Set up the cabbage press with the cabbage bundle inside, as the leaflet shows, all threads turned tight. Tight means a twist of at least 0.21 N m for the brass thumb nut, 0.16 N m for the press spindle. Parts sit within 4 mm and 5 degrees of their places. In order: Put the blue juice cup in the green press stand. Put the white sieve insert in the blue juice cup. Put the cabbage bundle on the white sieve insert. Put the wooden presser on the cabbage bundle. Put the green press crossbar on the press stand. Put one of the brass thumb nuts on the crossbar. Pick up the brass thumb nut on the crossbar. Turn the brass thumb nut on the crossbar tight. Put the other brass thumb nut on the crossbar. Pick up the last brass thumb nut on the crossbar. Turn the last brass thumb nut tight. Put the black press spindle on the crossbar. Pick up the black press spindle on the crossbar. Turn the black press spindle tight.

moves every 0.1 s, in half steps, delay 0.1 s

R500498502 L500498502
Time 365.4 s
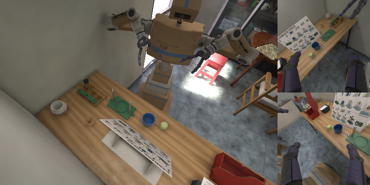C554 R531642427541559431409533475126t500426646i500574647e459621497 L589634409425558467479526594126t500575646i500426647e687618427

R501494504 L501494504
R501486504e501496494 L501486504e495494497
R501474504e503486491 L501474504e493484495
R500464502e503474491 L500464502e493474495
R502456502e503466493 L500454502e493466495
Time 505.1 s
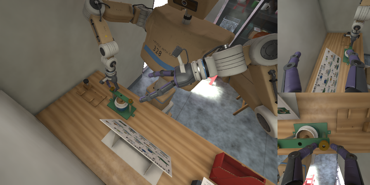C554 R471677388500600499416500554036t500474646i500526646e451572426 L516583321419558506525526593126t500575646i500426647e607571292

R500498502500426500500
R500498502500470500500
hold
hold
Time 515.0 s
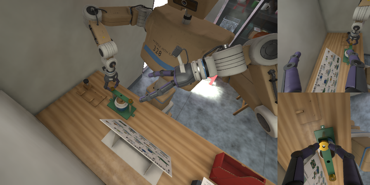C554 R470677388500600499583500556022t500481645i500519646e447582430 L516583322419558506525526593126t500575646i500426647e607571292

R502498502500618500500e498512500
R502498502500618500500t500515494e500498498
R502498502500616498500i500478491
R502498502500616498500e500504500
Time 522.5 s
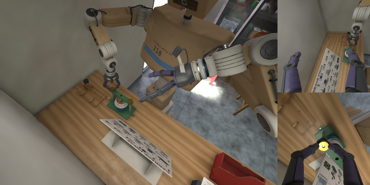C554 R471677389500600499599500515022t500480646i500519646e447585430 L516583322419558506525526593126t500575646i500426647e607571292

R502498502500618500500i500482493
R500498502500614498500t500513495i500481493e500498500
R500498502500614498500t500514495i500480492
R500498502500616500500t500515495i500479492e502500498
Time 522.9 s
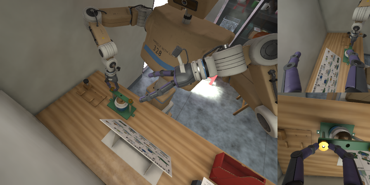C554 R471678388500600500578499438022t500480645i500519646e447585430 L516583321419558506525526593126t500575646i500426647e607570292

R500498502500616500500e502500498
R500498502500616500500t500514495i500480492e503494495
R500498502500616500500
R500498502500614500500
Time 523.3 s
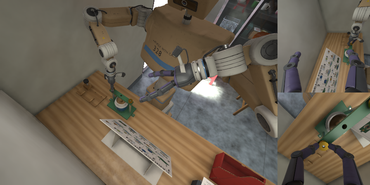C554 R471678388500600500507500400022t500480646i500519646e447584430 L516583321419558506525526593126t500575646i500426647e606571292

R500498502500608498500t500513496i500481493
R501498504498572500500t500512496i500482493
hold
R503498504500504500500i500483494
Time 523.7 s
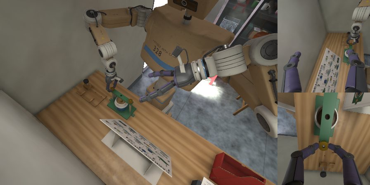C554 R471678388500600499448499414022t500480646i500519646e446587431 L516583321419558506525526593126t500575646i500426647e606571292

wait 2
Rt500508497i500487496
Rt500503499i500496499
Rt500499500i500501500
Rt500497500i500503500
R500498502t500495500i500504500
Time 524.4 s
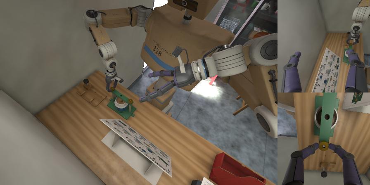C554 R471678388500600500448500414025t500479646i500521647e446587431 L516583321419558506525526593126t500575646i500426647e606571292

Rt500494500i500505500
Rt500496500
Rt500499500
R500498502500492500500e503494495
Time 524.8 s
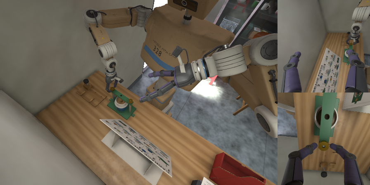C554 R471678388500600500448500414036t500473646i500525647e446587431 L516583321419558506525526593126t500575646i500426647e606571292

R500498502500452500500e505488493
R502496502498408500500
R503496504498386500500
R501498504500376502500
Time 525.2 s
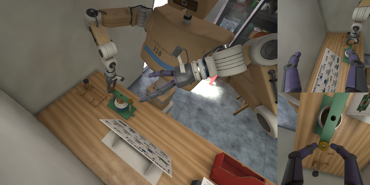C554 R471678388500600500478500403036t500474646i500526647e447585430 L516583321419558506525526593126t500575646i500426647e606571292

R500498502500378502500e508482488
R500498502500376500500
R501498504500376500500
R501496504500376500500e507480493
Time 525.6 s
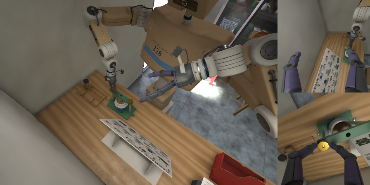C554 R471678388500600500560500420036t500474646i500526647e447582429 L516583321419558506525526593126t500575646i500426647e606571292

R502496502500380500500
R500496502500378500500
R500498502500380500500
R500498502498376502500
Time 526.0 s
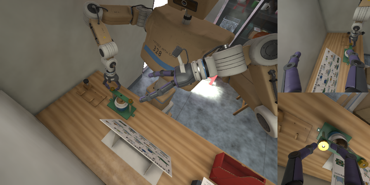C554 R471678388500600500600500495036t500474646i500526647e449578428 L516583321419558506525526593126t500575646i500426647e606571292

R502498502498378502500e509480490
R501498504500376500500
R500496502500376500500
R500498502500378500500
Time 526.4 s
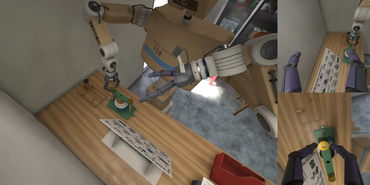C554 R471678388500600500568500573036t500474646i500526647e450575427 L516583321419558506525526593126t500575646i500426647e607571292

R501498504498378500500e504496497
R501498504500378500500
R501496504500378502500e498504500
R500496502498378502500
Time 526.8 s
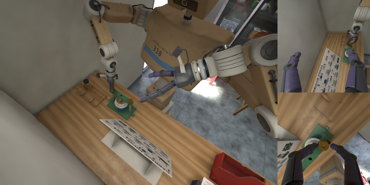C554 R471678389500600500487500599036t500474646i500526647e451573426 L516583321419558506525526593126t500575646i500426647e606571292

R500498502498376500500
R500498502500376500500e498506500
R500498502500380500500
R501498504500388500500
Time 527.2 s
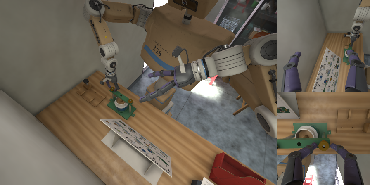C554 R471677388500600500415500553036t500474646i500526647e451573426 L516583321419558506525526593126t500575646i500426647e607571292

R501498504500428500500
R502498502500470500500
hold
hold
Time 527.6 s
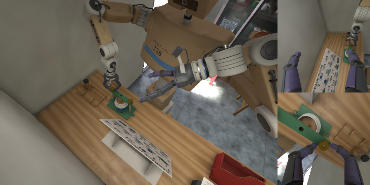C554 R471678388500600500400500502036t500474646i500526647e451572426 L516583321419558506525526593126t500575646i500426647e607571292

R500498502500498500500t500506500i500494500
R500498502498494500500t500510500
Rt500505500i500494500
Rt500499500i500494500
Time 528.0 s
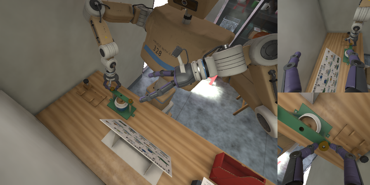C554 R471678388500600500400500500028t500478646i500523647e451572426 L516583321419558506525526593126t500575646i500426647e607571292

Rt500510497i500485495
R500498502500508500500t500521491i500472487
R501498504500544500500t500529486i500463479
R501496504500586500500t500525489i500467483
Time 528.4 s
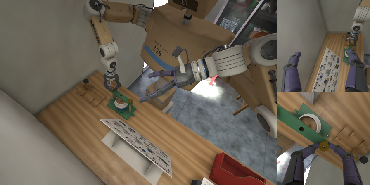C554 R471678388500600499400500501024t500479646i500520647e451572426 L516583321419558506525526593126t500575646i500426647e607571292

R501496506502608500500t500521491i500472487e494514503
R501496506502614498500t500522490i500468484
R503496506500614500500t500525489i500465482
R505496505500614500500t500526488i500464481
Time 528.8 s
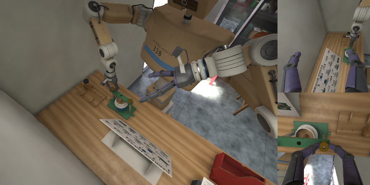C554 R470678388500600500423500563022t500481645i500519646e450575427 L516583321419558506525526593126t500575646i500426647e607570292

R505496505500614500500e496514503
R505496505500616498500t500525488
R507496503500612498500i500465481
R507496503500612498500
